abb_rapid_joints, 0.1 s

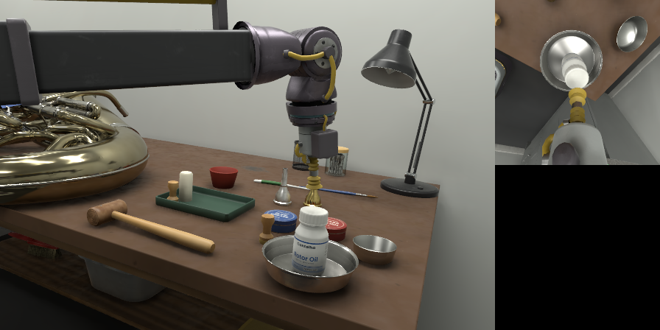R joints 37 96 155 216 0 -88 92, 747 -531 152, 12 -9 -99, 77 -63 15, 40. Torso joints 528. Camera 188 -697 303, 87 44 -21, 46 -89 6
MoveAbsJ [37.3,96.4,155.4,216.1,0.0,-87.6,91.9], vmax, fine, tool0;
g_MoveTo 40.0;
Set_torso [528.0];

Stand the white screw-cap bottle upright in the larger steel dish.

MoveAbsJ [37.4,97.3,136.6,197.0,0.3,-78.7,91.8], vmax, fine, tool0;
